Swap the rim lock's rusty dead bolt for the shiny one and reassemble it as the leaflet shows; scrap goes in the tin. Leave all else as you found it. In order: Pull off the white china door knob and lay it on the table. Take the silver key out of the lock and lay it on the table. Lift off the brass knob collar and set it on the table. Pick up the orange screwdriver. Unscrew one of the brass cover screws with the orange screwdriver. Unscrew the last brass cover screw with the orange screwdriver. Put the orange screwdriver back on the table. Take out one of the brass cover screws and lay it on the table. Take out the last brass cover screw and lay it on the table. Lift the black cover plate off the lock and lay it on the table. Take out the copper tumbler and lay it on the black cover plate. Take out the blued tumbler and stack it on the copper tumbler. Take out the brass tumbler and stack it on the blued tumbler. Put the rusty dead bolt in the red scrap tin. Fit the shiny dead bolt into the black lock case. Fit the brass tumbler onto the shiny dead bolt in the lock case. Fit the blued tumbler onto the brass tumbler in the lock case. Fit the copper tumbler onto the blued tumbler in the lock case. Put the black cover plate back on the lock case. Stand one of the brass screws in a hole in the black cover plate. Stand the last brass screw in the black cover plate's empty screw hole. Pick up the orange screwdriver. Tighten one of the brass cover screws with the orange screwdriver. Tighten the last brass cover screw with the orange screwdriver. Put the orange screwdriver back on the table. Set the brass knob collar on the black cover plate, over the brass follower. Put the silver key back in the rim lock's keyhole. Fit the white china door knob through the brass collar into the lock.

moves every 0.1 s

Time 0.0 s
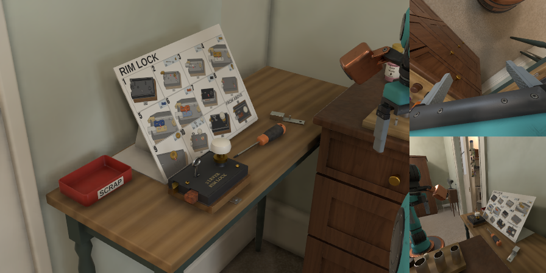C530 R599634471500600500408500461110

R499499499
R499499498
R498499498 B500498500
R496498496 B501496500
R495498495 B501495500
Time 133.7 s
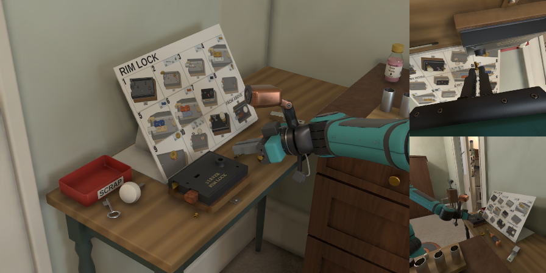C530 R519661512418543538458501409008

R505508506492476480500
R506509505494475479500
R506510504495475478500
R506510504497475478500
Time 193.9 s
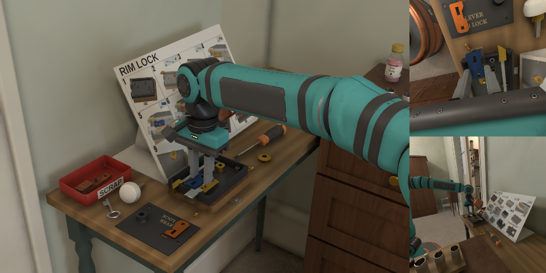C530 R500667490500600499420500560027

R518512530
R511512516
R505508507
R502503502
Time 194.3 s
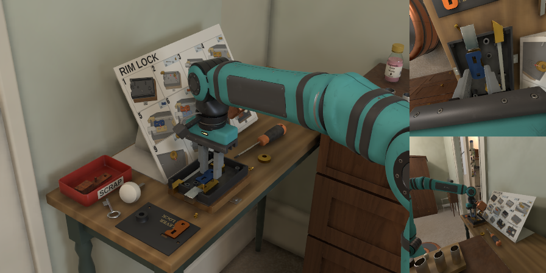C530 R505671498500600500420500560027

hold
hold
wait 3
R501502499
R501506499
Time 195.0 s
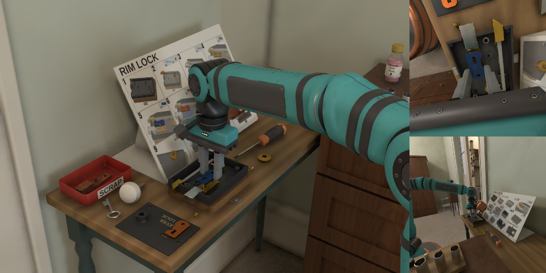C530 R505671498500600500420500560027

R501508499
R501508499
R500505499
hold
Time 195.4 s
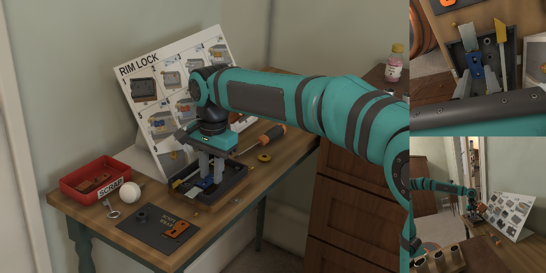C530 R505674498500600500420500560027

hold
R501499499
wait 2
R501501499
R500503499
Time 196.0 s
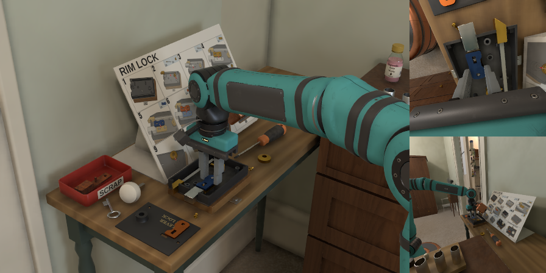C530 R505674498500600500420500560027

R500504499
R500502499500500500511
hold
R501499500
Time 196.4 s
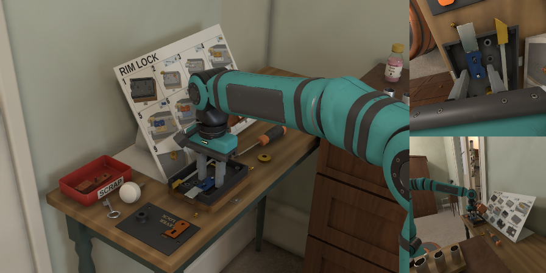C530 R505676498500600500420500560038

hold
R501497500
R501486499
R501474498
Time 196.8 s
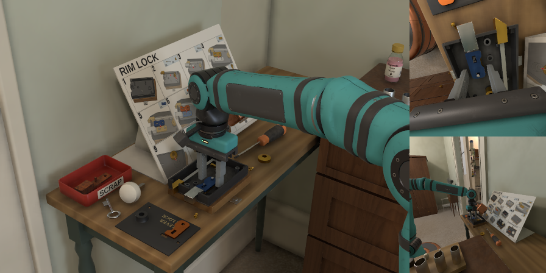C530 R505675498500600500420500560038

R499469495
R496472490
R488483477
R480493463
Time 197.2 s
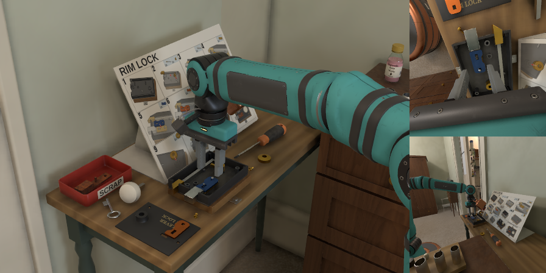C530 R503666495500600500420500560038

R473504450
R471512444
R471519444
R473524448
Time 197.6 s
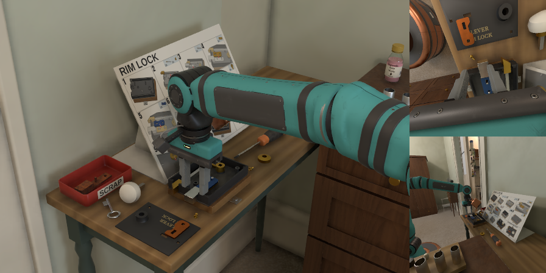C530 R494669479500600500420500560038

R479525459
R486523472
R493516484
hold
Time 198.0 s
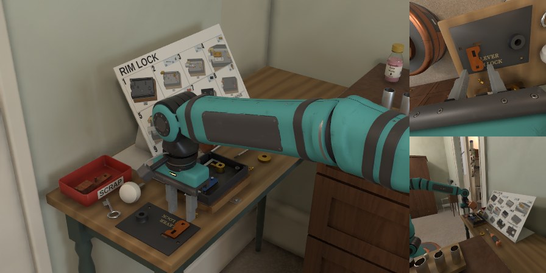C530 R489677468500600500420500560038

hold
hold
hold
R501505500
R501510500
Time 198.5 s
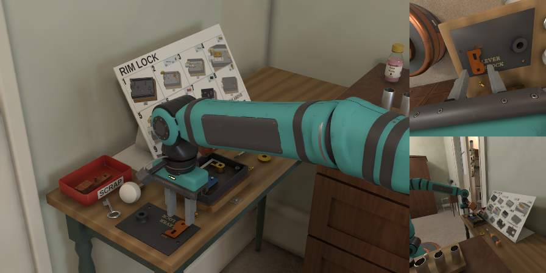C530 R488678467500600500420500560038

R501514500
R501514499
R501510499
hold
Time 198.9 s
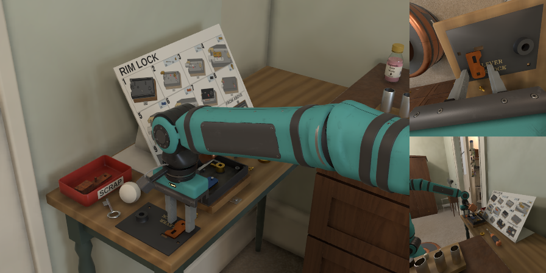C530 R488683467500600500420500560038

hold
hold
R501499500500500500462
hold
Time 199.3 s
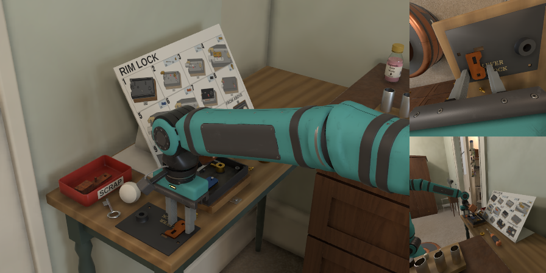C530 R489684467500600500420500560027

hold
hold
R501494499
R501485499
R503474503
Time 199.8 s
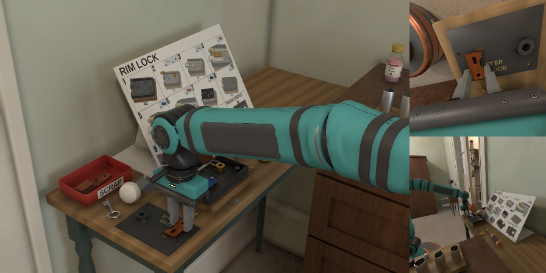C530 R489683467500600500420500560027

R506466509
R512463520
R519466533
R525472545
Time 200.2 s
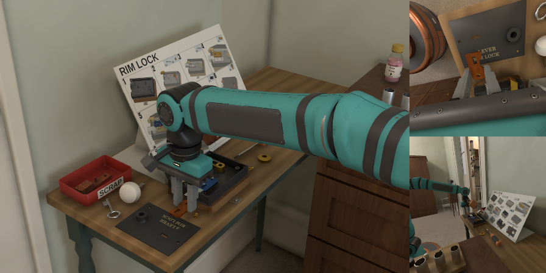C530 R491672472500600499420500560027

R529480553
R530489555
R530496552501500500500
R525504543
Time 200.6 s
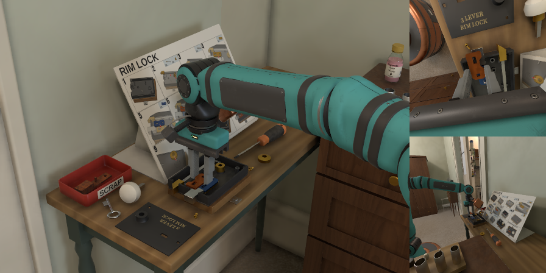C530 R500667490500600499420500560027

R518511530
R510512517
R504509507
hold
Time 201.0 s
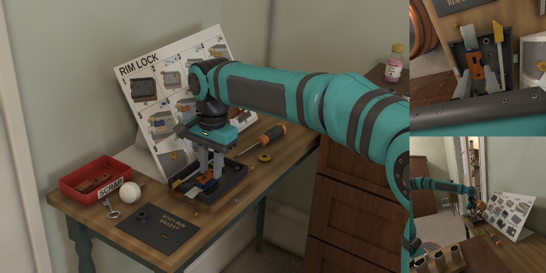C530 R505671498500600500420500560027

hold
R501499499
hold
R501499499
R501502499
R500505498
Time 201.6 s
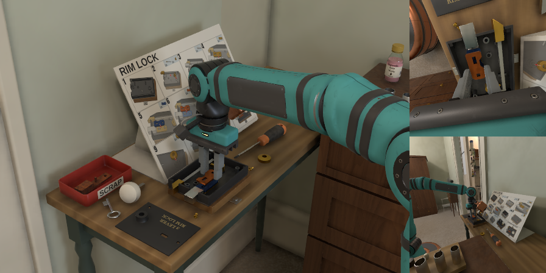C530 R505671498500600500420500560027

R500508498
R500508498
R500505499
hold
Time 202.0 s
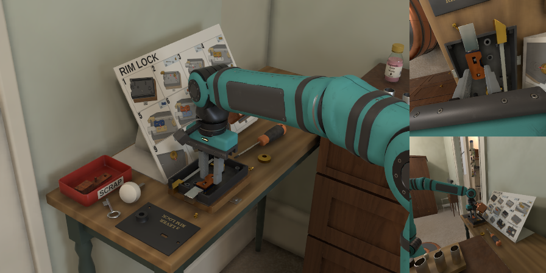C530 R505674498500600500420500560027

hold
hold
R501500499
hold
hold
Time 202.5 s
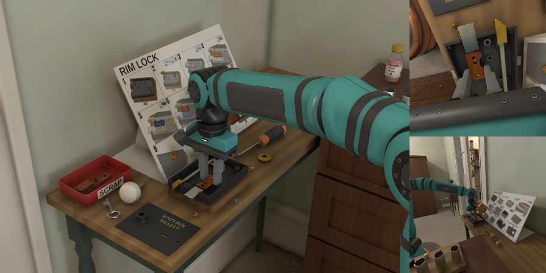C530 R505675498500600500420500560027

R501500500500500500511
hold
hold
hold
R500496499
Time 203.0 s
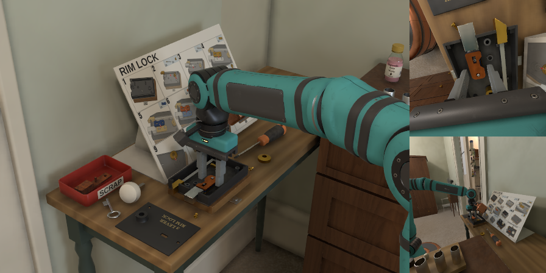C530 R505675498500600500420500560038

R500485499
R500474498500498500500
R495470496500490500503
R489473492500480500500
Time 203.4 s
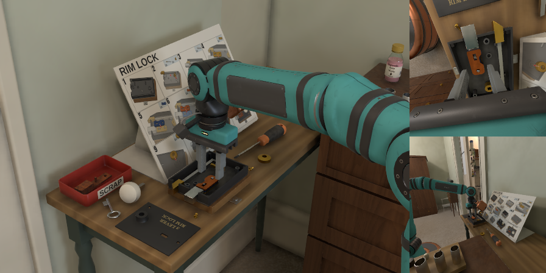C530 R504669497500600500419500558041

R482482488500469500500
R477489485500461500500
R475494484500456501500
R475497484500454501500
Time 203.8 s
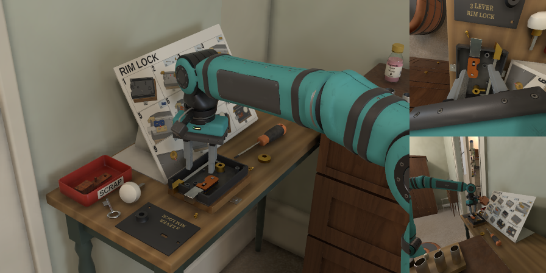C530 R498664493500600500402500522041

R475499485500453501500
R477500485500453501500
R478501486500453500500
R479502486500453500500
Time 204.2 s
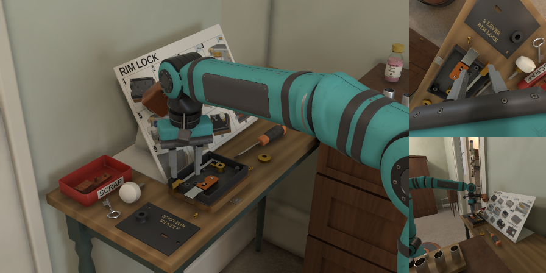C530 R490665489500600500403500476041

R479503486500454501500
R479503486500454501500
R480504486500454501500
R480504486500453500500
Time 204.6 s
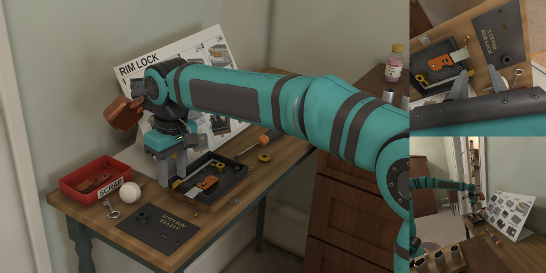C530 R482666484500600500433500425041

R480506487500453500500
R479506487499453500500
R479508486499453500500
R479510486499453500500
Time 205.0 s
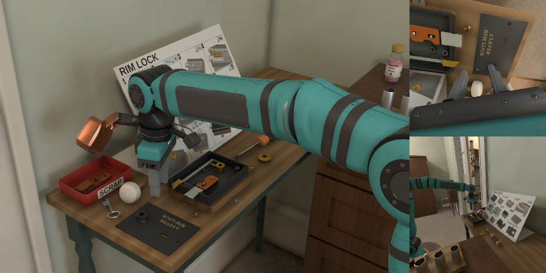C530 R476668480500600500481500402041

R478513485500453501500
R479516486500454501500
R483520488500459501500
R488521491500465500500
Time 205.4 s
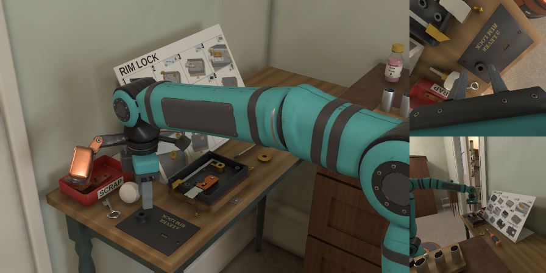C530 R469673476500600500527500404041

R494515495500477500500
hold
R500502499
hold
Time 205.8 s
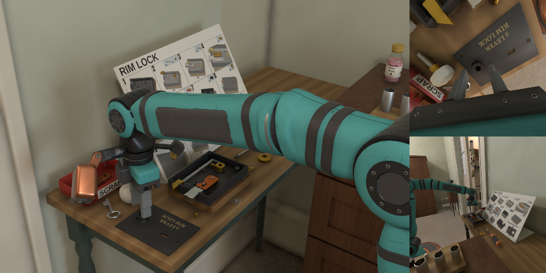C530 R467678474500600501551500414041

hold
hold
R501504500
R502509500
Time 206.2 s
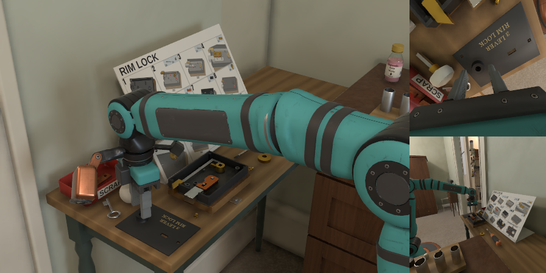C530 R467679474500600500551500414041

R502514500
R502514500
R501510500
hold
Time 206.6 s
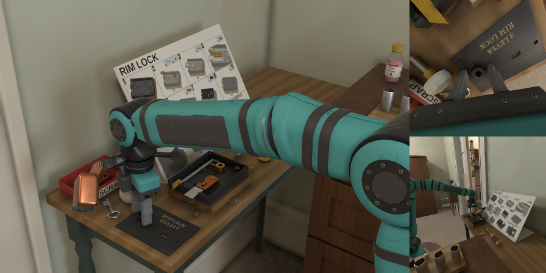C530 R467683475500600500551500414041

hold
R501499499500500500460
hold
hold
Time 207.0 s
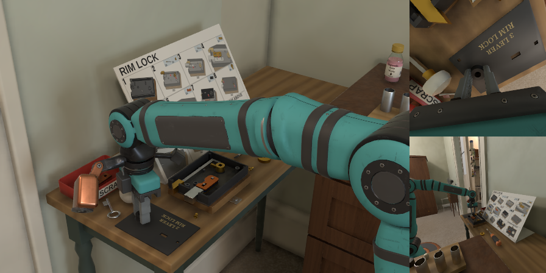C530 R467684474500600500551500414024

hold
R501497499
R501489499
R501478500
R503467501499505500500
R506459504499511500500
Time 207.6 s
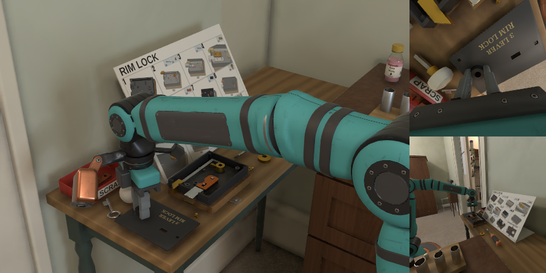C530 R467679475500600500550500413024

R516457512499520500500
R526457521500529500500
R536464529500536500500
R542472534500541500500
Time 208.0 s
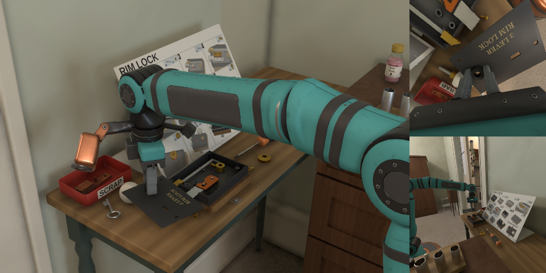C530 R472667479499600500528500404024

R544481535500543499500
R544487536500544499500
R544492536500544499500
R545496536500544499500
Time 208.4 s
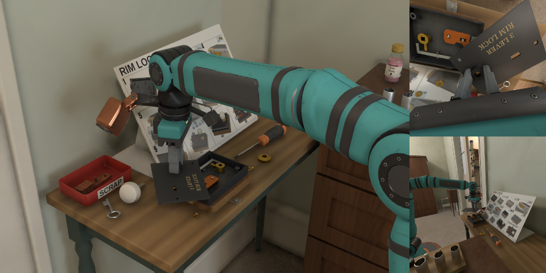C530 R487661492500600500474499404024

R546499537500544499500
R546502537500543499500
R546507538500541500500
R544512536500537500500
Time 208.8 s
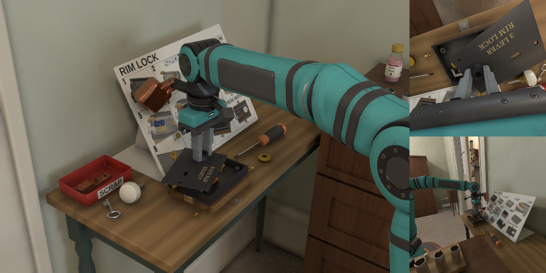C530 R501663505500600499431499428024

R534518527500528500500
R522520517500519499500
R511515508
hold
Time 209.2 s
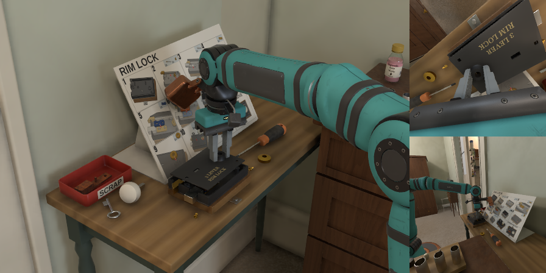C530 R510669512500600500414500448024

hold
R500498499500500501500
R500498499
hold
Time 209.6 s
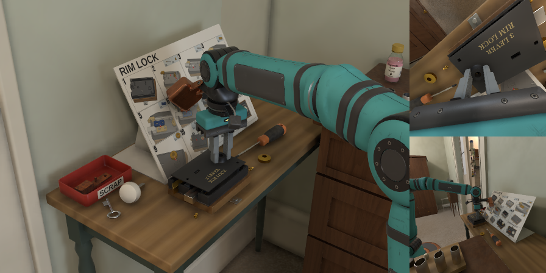C530 R511670513500600500414500449024

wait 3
R500497498
hold
hold
R500498499
hold
hold
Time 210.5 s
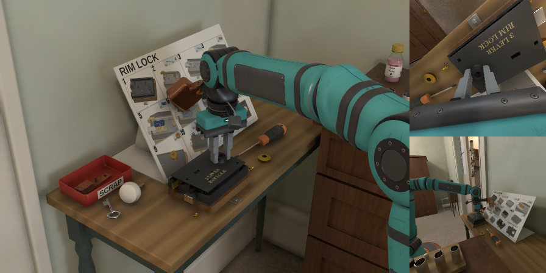C530 R510670512500600500414500449024

R501500499
R501503498500500501500
R501505498
R500505498
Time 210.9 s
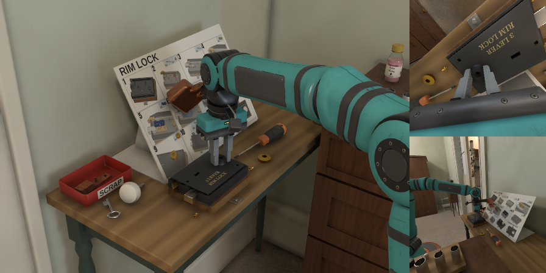C530 R511671512500600500414500449024

R500503499
hold
hold
hold
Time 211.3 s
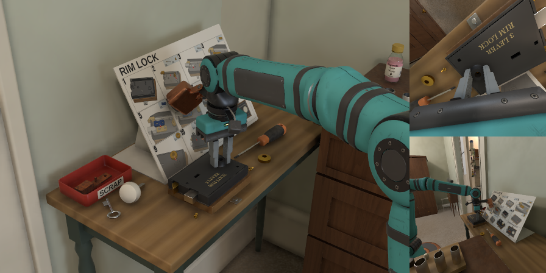C530 R510672512500600500414500449024

R501500499501500500516
hold
hold
R500499499
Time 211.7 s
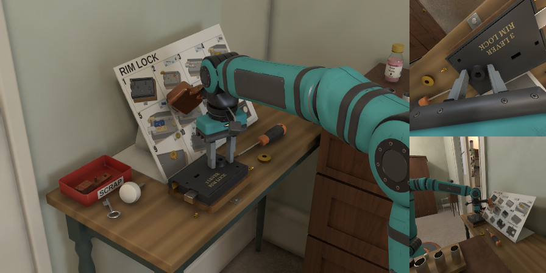C530 R511672512500600501414500449040

R500491499
R500478499
R502469500500497500482
R506469502500491500500
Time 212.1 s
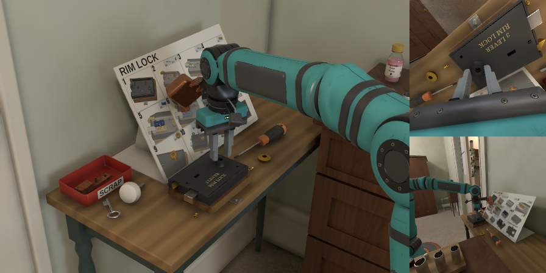C530 R511666512500600501415500448022

R511478505499481500500
R517489508499468500500
R520498510499459499500
R521504510499453499500
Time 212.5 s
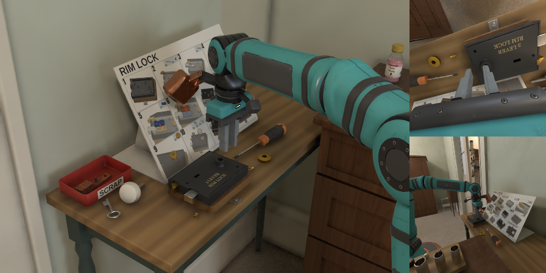C530 R516663515500600500438500421022

R520507509499452499500
R519509509499451499500
R518510508500451499500
R517511508500451498500
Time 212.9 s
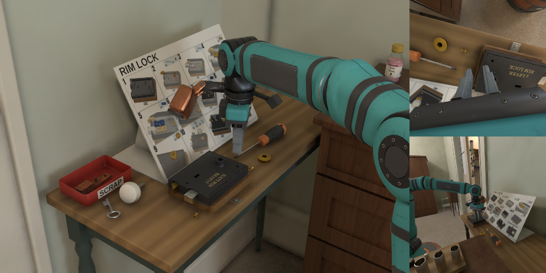C530 R522666518501600500489500401022

R516512507500451498500
R514514507500451498500
R513516506500451499500
R512519506501451499500
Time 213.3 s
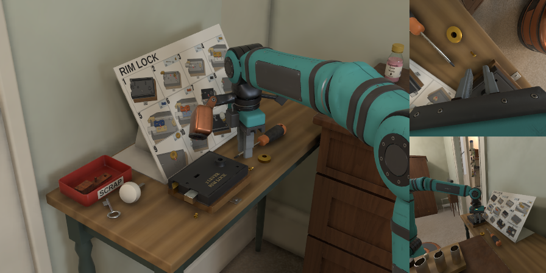C530 R526671521503600501543500410022

R510521505501454499500
R507522503501459499500
R504518501501469499500
R502511500
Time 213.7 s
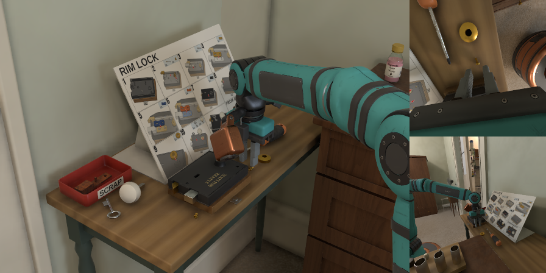C530 R528678522502600504576501434022

R501504500500492499500
hold
hold
hold
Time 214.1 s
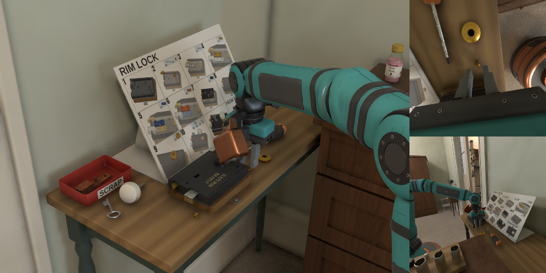C530 R529679522503600504580500440022

R501504498500498500500
R501509498500496500500
R501514498500496500500
R501514499
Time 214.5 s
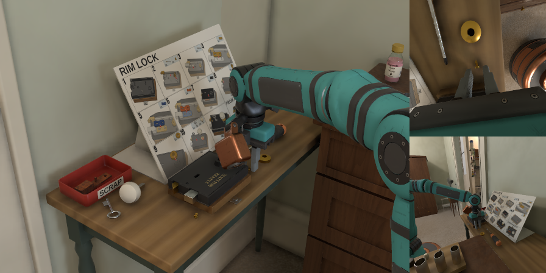C530 R529682522503600504582500443022

R500510499
hold
R500501499
hold
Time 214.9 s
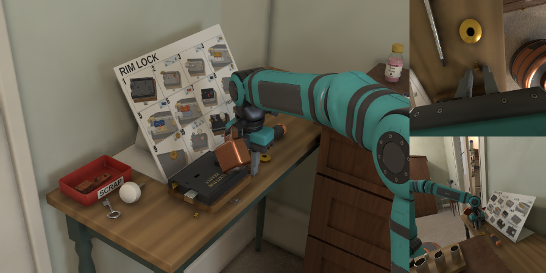C530 R529684522503600504582500443022

R501499499500499500478
hold
hold
hold
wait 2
